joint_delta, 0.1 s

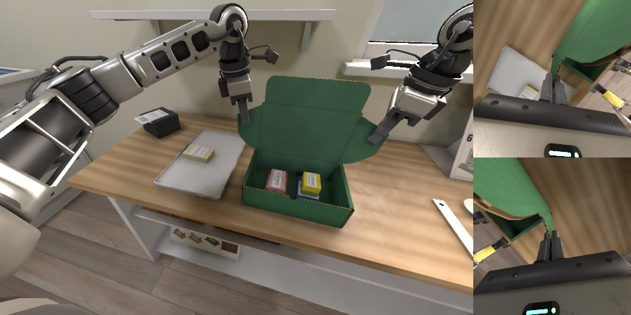R joints 90 27 -67 71 -95 101 -31, 561 -145 183, 12 17 -98, 96 -29 7, 3. L joints 94 34 -73 79 -90 97 -21, 540 162 182, 13 -15 -98, -91 -41 -6, 2. Torso joints 278. Base. Head 20 39. Camera 121 30 402, 73 27 -62, 35 -94 0

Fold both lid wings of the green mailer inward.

R494514501547489492622500 L500506498535489495620498 B500500500
